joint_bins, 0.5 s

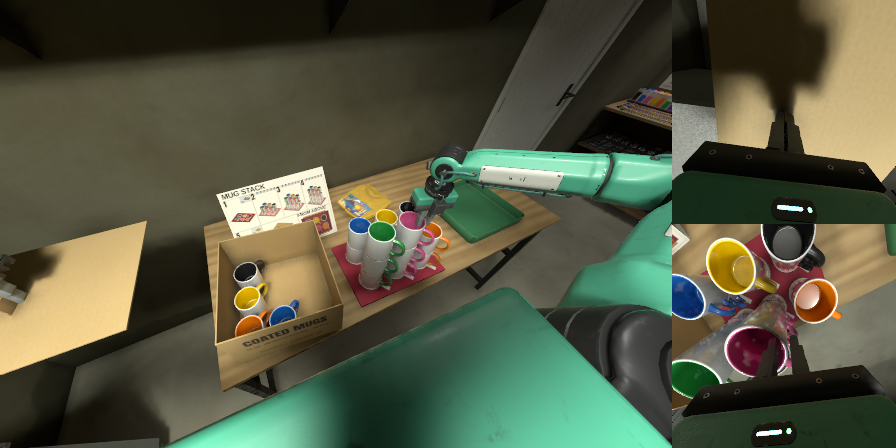R joints 110 81 -124 116 -94 76 50, 461 -454 292, 1 0 -100, -25 -97 0, 17. L joints 89 74 -90 95 90 -90 23, 557 512 358, -1 0 -100, 2 -100 0, 2. Torso joints 814. Base. Head -22 48. Camera 128 -29 803, 62 -25 -75, -37 -93 0

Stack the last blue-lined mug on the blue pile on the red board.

134 114 147 143 142 146 122 39 128 128 128 127 128 128 128 0 128 128 128 128 128 128
